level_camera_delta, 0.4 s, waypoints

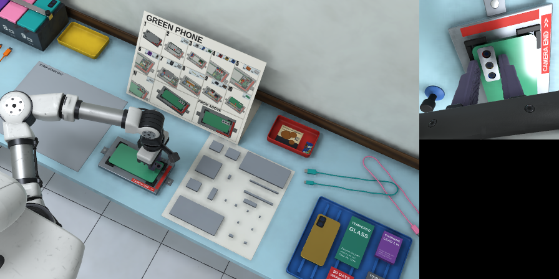R -110 1592 843, 0 100 -1, -45 -1 -89, 25. Base. Camera 1627, 3 86 50, 100 -4 0

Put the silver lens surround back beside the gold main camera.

R499492500500500500500 B500500500
